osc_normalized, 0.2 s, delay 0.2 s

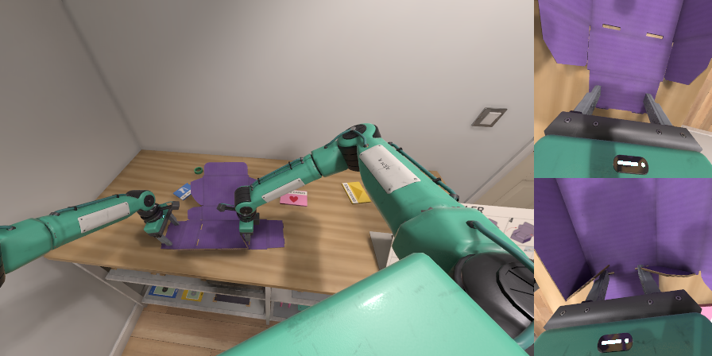R 547 -130 27, 5 0 -100, 92 -38 5, 54. L 666 152 16, -8 -19 -98, -92 39 0, 80. Base. Head -23 45. Camera 122 -32 749, 66 -28 -70, -39 -92 0

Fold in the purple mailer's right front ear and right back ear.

[-0.009, -0.100, 0.205, 0.031, 0.081, 0.000, -0.86, -0.001, -0.002, 0.001, 0.000, 0.000, 0.000, -0.46, 0.000, 0.000, 0.000, 0.000, 0.000]
